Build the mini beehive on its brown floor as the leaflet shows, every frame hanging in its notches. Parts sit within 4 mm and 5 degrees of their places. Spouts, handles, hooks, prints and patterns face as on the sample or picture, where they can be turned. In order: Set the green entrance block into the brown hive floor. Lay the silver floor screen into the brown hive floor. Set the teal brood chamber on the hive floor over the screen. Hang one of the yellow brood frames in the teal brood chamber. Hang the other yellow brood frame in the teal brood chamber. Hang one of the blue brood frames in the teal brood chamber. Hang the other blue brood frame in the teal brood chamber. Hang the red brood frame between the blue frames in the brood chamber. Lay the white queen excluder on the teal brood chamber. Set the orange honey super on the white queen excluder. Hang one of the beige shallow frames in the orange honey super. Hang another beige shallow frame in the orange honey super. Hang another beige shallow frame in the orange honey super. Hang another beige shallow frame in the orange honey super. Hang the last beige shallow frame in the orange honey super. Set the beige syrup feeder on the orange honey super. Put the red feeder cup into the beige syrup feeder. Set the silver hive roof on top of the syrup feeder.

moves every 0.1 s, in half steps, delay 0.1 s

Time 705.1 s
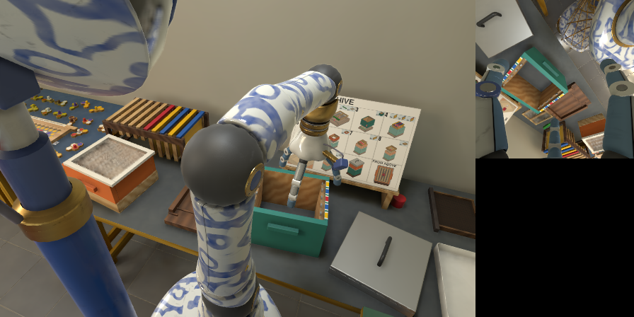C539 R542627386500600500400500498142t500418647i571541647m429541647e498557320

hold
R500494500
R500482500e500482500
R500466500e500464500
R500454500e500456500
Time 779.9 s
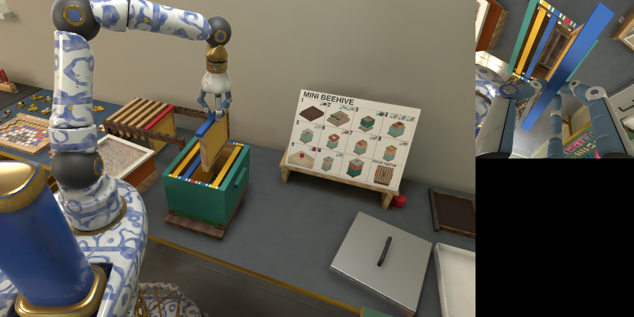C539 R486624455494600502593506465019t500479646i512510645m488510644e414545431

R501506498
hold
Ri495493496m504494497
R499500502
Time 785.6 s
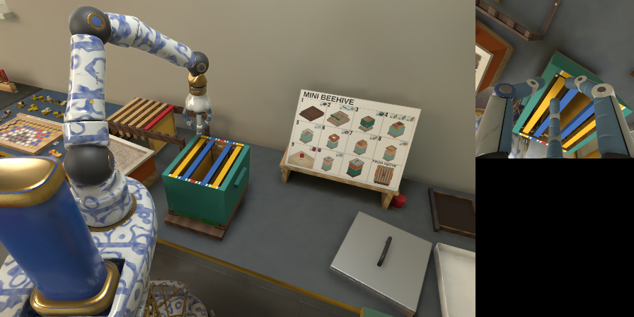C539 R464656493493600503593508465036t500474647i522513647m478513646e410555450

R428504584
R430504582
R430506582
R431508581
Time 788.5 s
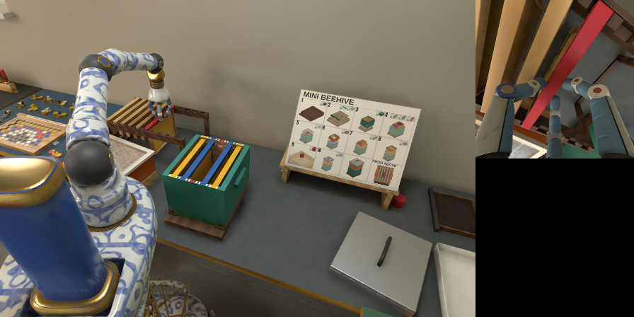C539 R418677551495600502593505462026t500476647i518510647m483510647e393593476

R500498500t500507498i495497497m506496497
R500486500t500510496i491495495m509494495
R500466500m509493495
R498436499499498502500t500510496i493494496
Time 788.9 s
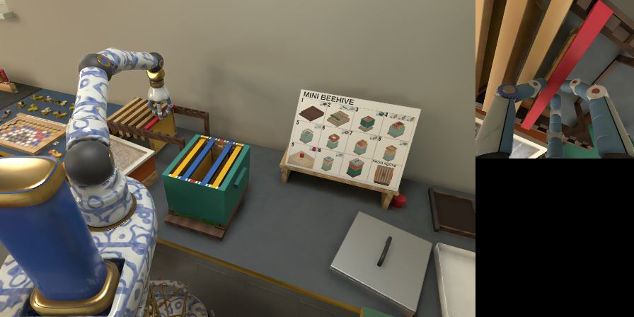C539 R417676551495600503593505463020t500478646i513509645m487510645e393592475

R498410499i496494497
R501394498500500500500t500510496
R502388501i497494498m505493497
R502388501
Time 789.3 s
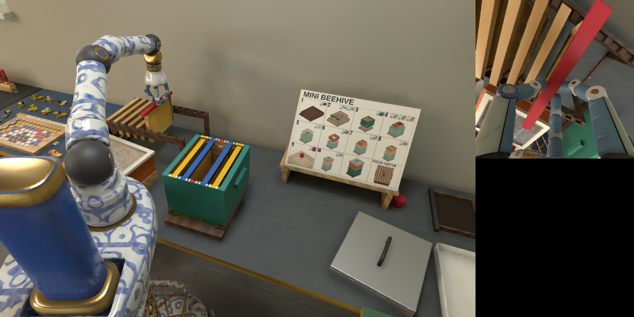C539 R417653551495600503593506463018t500478646i512509644m488509645e396583472

R502390497
R508402486
R517416475i497493497m504492496
R536434452e497452468
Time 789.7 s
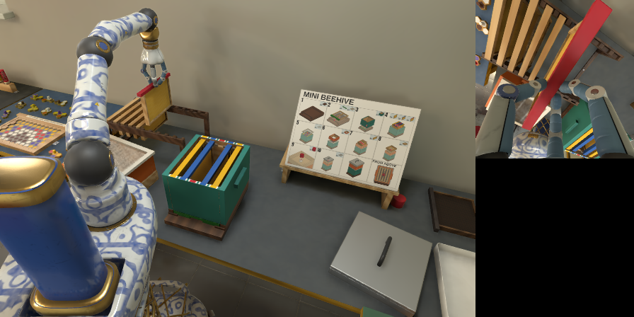C539 R418634549495600503593506463018t500478646i513509645m489509645e399578470

R552450429
R560462415
R565470411i498494498m503492497
R565474411
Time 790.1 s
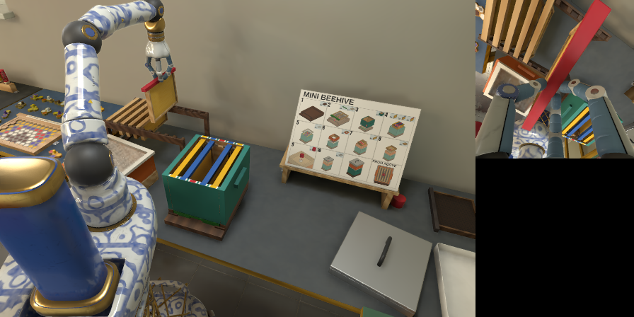C539 R431624531494600503593507463018t500478647i513508645m489509645e398562457

R567476413
R567480413
R570482412497498498500
R571482411
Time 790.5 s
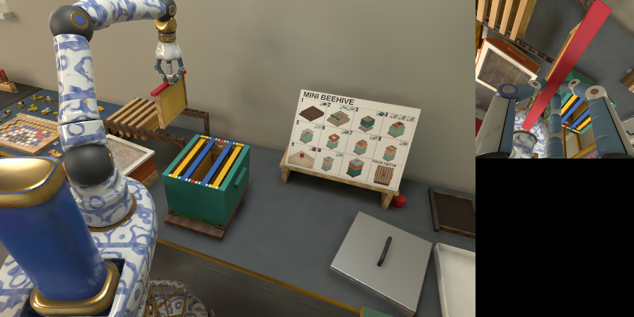C539 R443620515494600503593507463018t500478647i513508645m488509645e400553448

R570484412e518470456
R569488409t500511496i499494499m502492498e520472457
R568492408e522474454
R565496406e524476453
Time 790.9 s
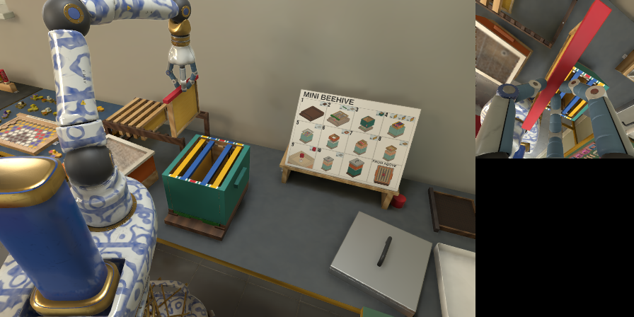C539 R459617493494600502593506464019t500478647i513508645m488509645e406545434

R563500405
R560504405498498499500
R556510404
R552520406
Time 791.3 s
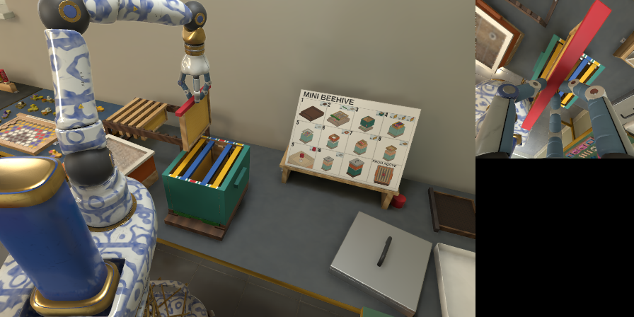C539 R471618473494600502593506465019t500478647i513508645m488508645e411540423

R547528412
R533532440t500512494i500494498m502491497
R519532469
R506520489
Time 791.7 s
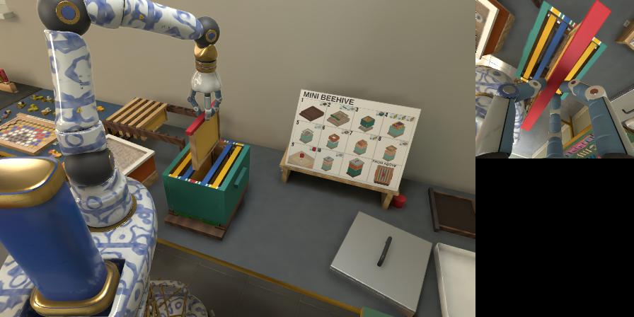C539 R478624459494600502593506465019t500478647i513508645m488508645e414539419

hold
R501498498
hold
hold
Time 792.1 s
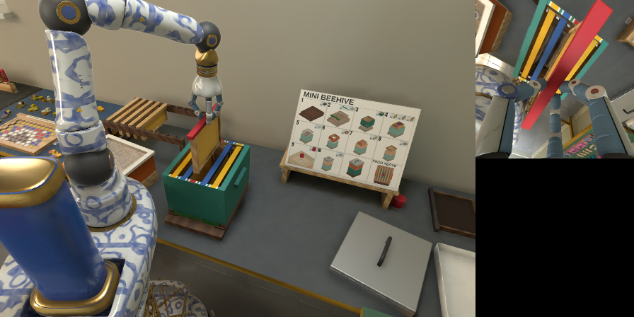C539 R478626458494600502594506465019t500478646i513508645m488508645e414539419

R500504500502500501500
R501512498505502504500
R501522498
R501534498
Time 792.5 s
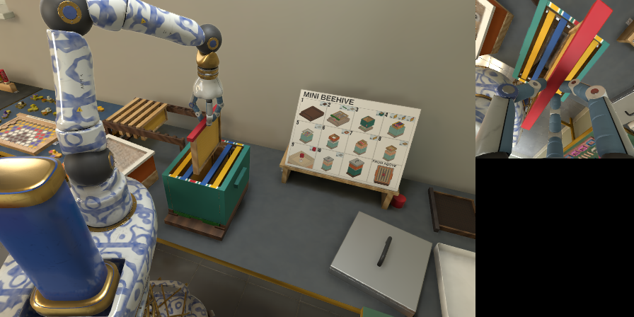C539 R479628458493600504593508464019t500478646i513508645m488508645e414539420

R501558498
R500580500
R500592500
R500596500
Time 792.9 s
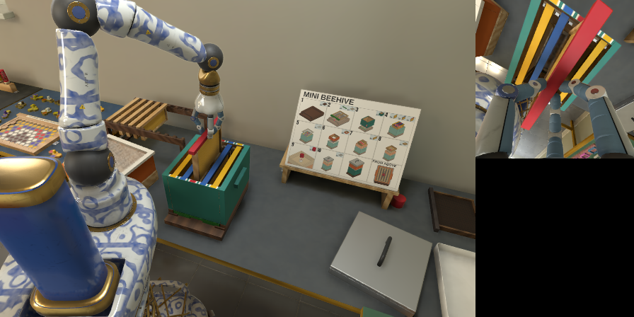C539 R479642458493600504593508464019t500478646i513508645m488508645e416542427

R498592499
R498584499
R500562500e517524541
R500542500
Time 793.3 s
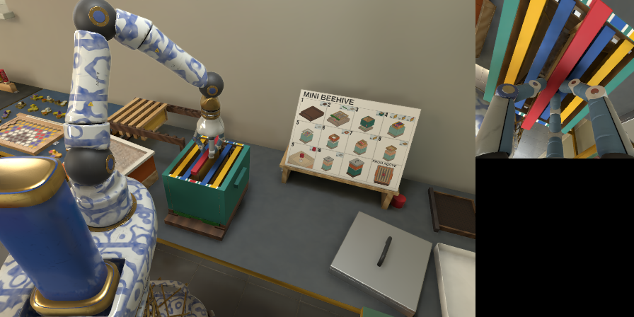C539 R478661458493600503593508464019t500478646i513508645m488508645e420547438

R500530500
R500524500t500509497i499496499m502495498
R500514500t500503499i500498500m501498499
Rt500499500i501500500m499500500
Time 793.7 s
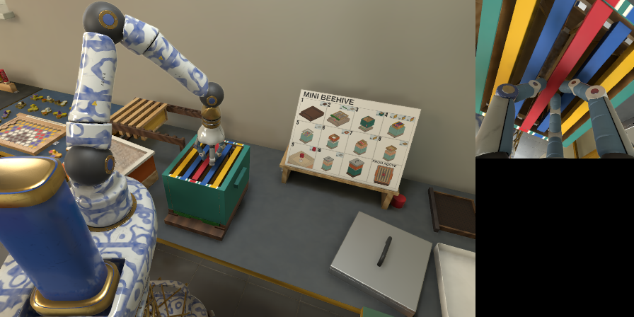C539 R478667458493600504593508464019t500477646i513508645m488508645e423551444

R498500499t500499500i501501500m499501500
Rt500499499i502501500m498501500
Rt500499499i502501500m497501500
Ri502501500
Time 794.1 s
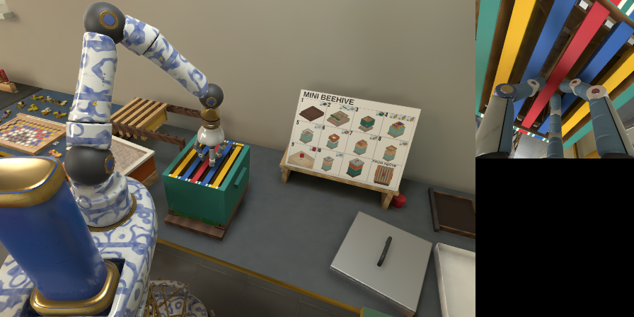C539 R478667458493600504593507464023t500475646i515510645m486510645e423551444

R500496500
R500488500i501500500
R500476500t500501501i503501501m496502501
R500456500i504502501m495502501
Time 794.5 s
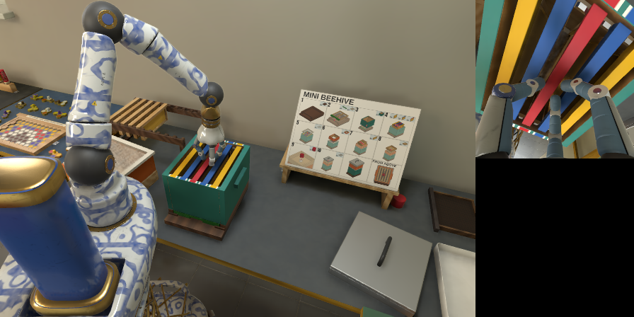C539 R478666458493600504593508464025t500474646i516510645m485510645e422550443

R500440500i504502501m495502501
R500444500t500501500i503501501
R500458500
R502478501
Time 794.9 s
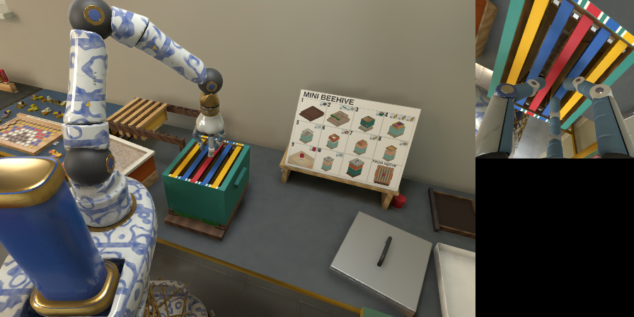C539 R478655458493600504593508464031t500476647i520512646m480512646e419546437

Ri501500500
hold
hold
B496500500
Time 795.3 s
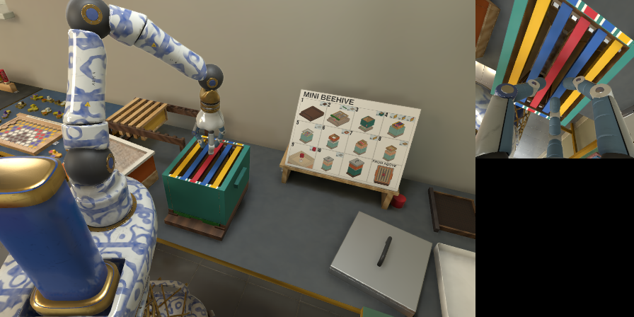C539 R478653458493600504593508464032t500476647i521512646m480512646e418545435

B485499500
B473498500
B469498500
B477499500
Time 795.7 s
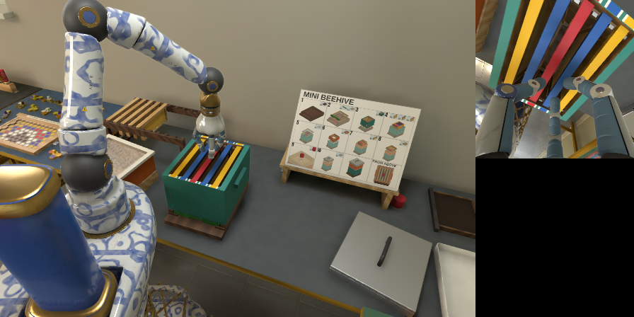C539 R479653450493600504593508464032t500476647i521512646m480512646e419545430

hold
hold
hold
hold
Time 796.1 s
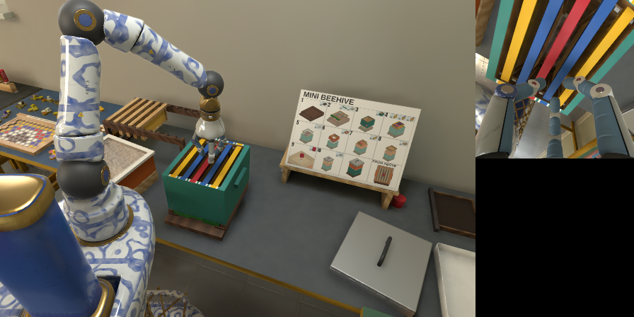C539 R479653447493600504593508464032t500476647i521512646m480512646e419545424

hold
hold
Ri501501500m499500500
Rt500489503i510506503m490505503
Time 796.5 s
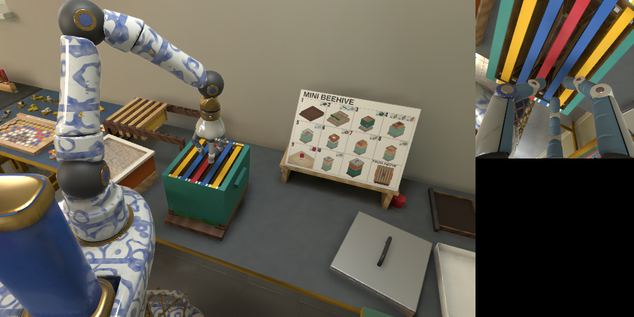C539 R479653447493600504593508464032t500476647i521512646m480512646e419545424

Rt500461503i534520503m466519503
Rt500439496i554531495m445531495
Rt500431480i562536481m438536481
Rt500451478i547527478m453527478
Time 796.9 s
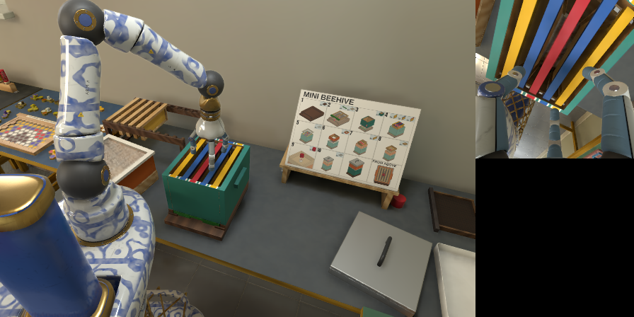C539 R479653447493600504593508464142t500418645i569540646m431540646e419545424

Rt500473483
Rt500490492
Rt500493494
Rt500494495
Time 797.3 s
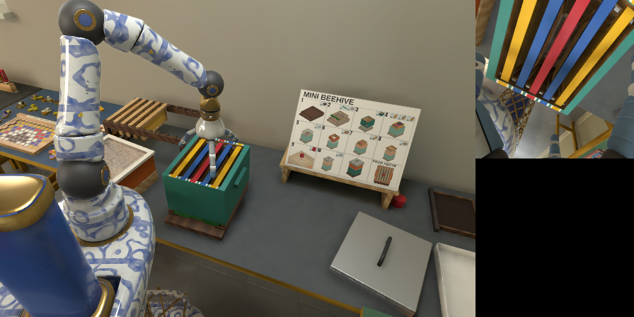C539 R479653447493600504593508464142t500394631i595555629m405554629e419545424

Rt500499497
R497500500t500503501i497499502m503499502
R484502505t500509507i492495506m509495506
R466504512t500512510i489494508m512493508
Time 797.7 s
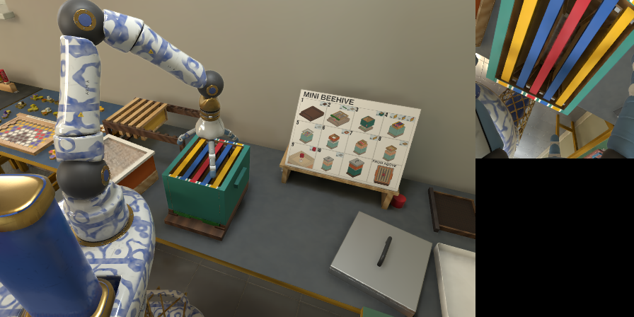C539 R478653447493600504593508464142t500394629i592553631m408553631e418545423

R439506524500502500500t500512510i489494508m511494508
R416510531t500502501i499499501m502499501
R402512536500502503500t500505502i494496503m506496504
R399512536500504503500t500503502i496498502m502498502
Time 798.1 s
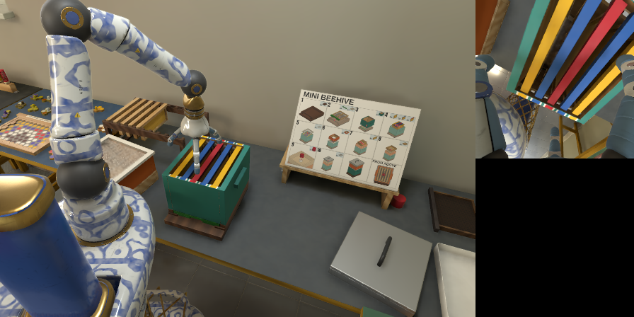C539 R464655452493600504593508463142t500403637i585549637m416548637e413543420

R399510536t500502502i495497503m503498502
R399510536500504503500t500503502i493496504m505497503
R398510538500504503500t500500501i501501500m500501500
R399510536500504503500t500501500i502501499m500501500
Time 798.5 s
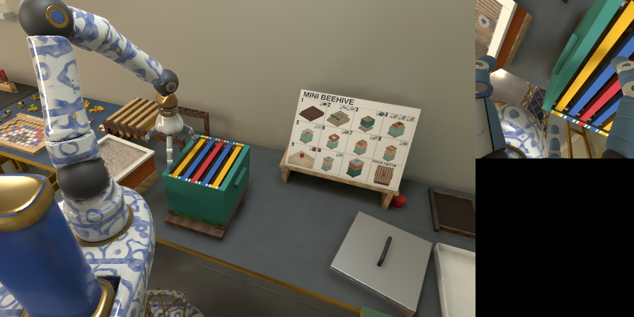C539 R443658460492600504591508460142t500407639i578545640m421545640e405541415

R399508536t500504502i498499501m503498502e461504495
R399508536502504501500t500501501i501500500m499500500
R398510538502504501500t500504502i496498503m503498502
R399510536500504503500t500498499i502501499m498501499
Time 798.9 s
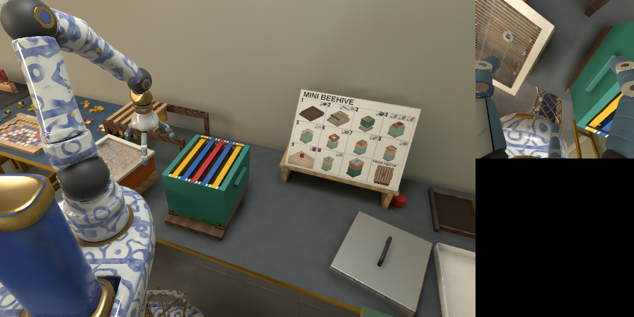C539 R422660468493600504590508457142t500409641i579546640m421545641e397542414

R401512537500504503500
R401516537i502501499
R399518536500502503500
R402520536500504503500m499501500
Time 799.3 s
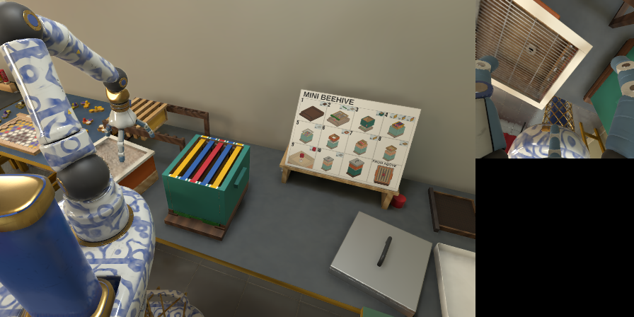C539 R401663476492600504589508455142t500407640i580546640m420546640e387546416

R404524537502504504500
R404530537502504504500
R408536535
R419542531502504501500
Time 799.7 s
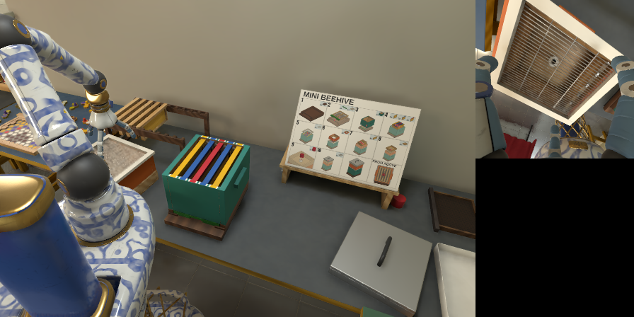C539 R377669485491600504587510452142t500407640i580546640m419547640e373554422

R445542523e459538521
R470534513
R491520506
hold
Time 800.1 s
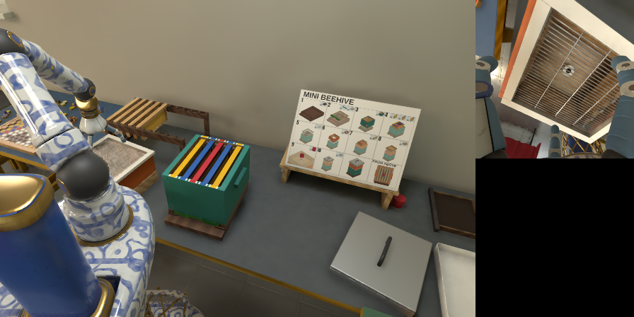C539 R369677489491600505587510451142t500407640i580546640m419547640e366560425

hold
hold
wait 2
R500506500
R500516500
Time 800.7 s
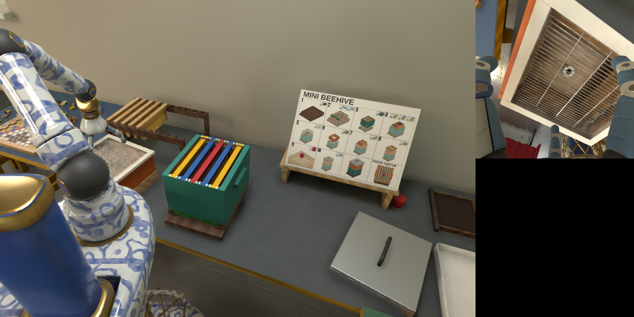C539 R370677489491599505587510451142t500407640i580546640m419547640e367560425

R500526500
R500530500t500497498i503501498m498501498
R499524502t500492494i508504494m493504494
R496514502t500488491i511507492m489506492
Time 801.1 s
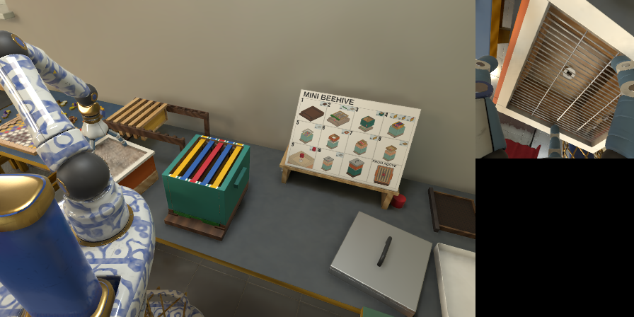C539 R369682489491599505587510451142t500406639i581547639m419547639e366563429

Rm491505493
Ri509505493m492504494
Ri511504492m490503493
Ri512504491m489503492
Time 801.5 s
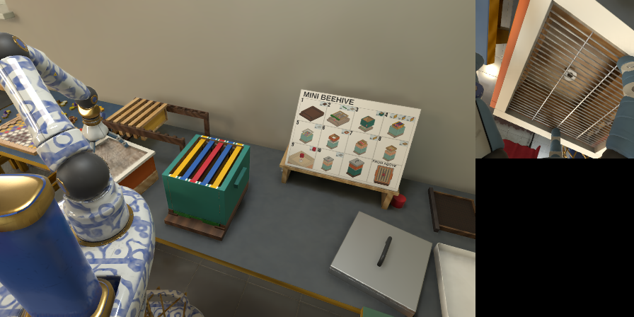C539 R369683489491600505587510451142t500395631i584551637m416552636e365564429

Ri514504490m487503491
Ri515504488m486503490
Ri516504487m484503489
Ri518504485m483503487
R501486498i519504485m482503486
R501470498499498502500i520504483m481503484
R510444497i521504482m479504483
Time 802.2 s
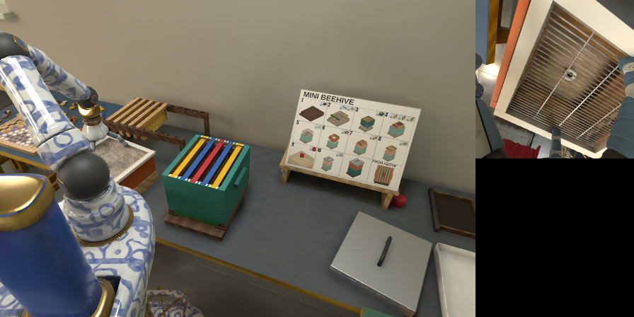C539 R369682489491599505587510451142t500395630i584552636m416552637e366563428

R519426495500496500500i522505481m478504482
R537426485501484498500i523505480m477505480
R556436480500470500500i524505477m474505477
R568446477500464500500i525505474m474505474
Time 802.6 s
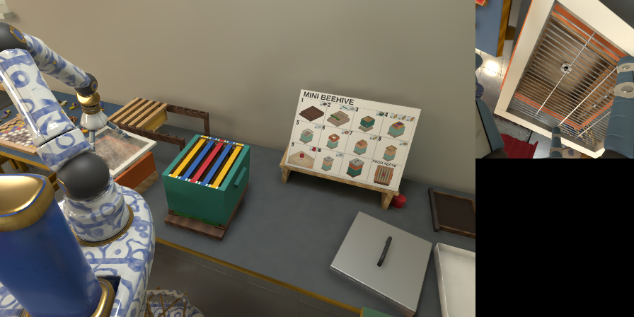C539 R374668487490599505591511459142t500395630i584553639m417552639e375553421

R574452476498462499500i526505472m473506472
R575458472498462499500i527505470m472506470
R576462473498462499500i526504471m471506469
R576466473500462497500i525503473m473504471
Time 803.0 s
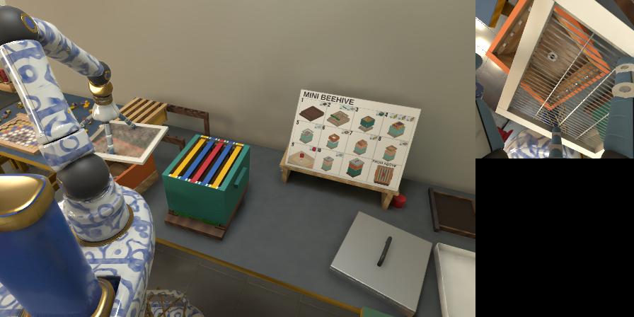C539 R388659482488599502598512483142t500395630i584553639m417552639e384547417

R577468471500462497500i523501475m474503473
R579470470498462499500i522500476m476501474
R580472471498462499500i522499476m477500475
R580474471500462497500i522499476m478499476
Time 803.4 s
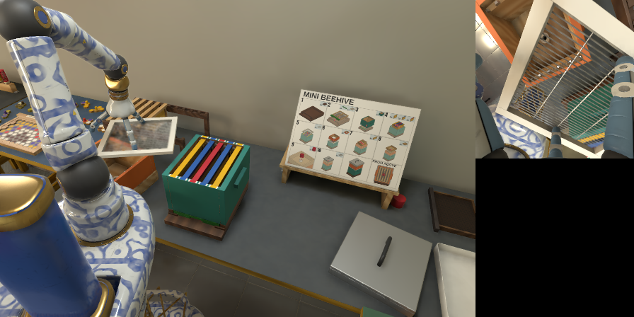C539 R404652475488599499599512511142t500395630i583551640m416551639e396542412

R580478471500464497500i523500475m478500476
R580482471498464499500i523502474m478501475
R582486472498462499500i523503474m478503474
R581490469500462497500i523503474m478503474e517498498
